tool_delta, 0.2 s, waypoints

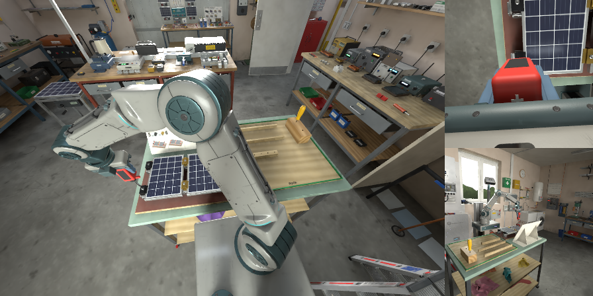R -371 488 304, -3 97 23, 99 -1 17, 42. Base. Camera 738, 0 76 65, 100 0 0

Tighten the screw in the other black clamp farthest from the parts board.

R499500508500499500490 B500500500
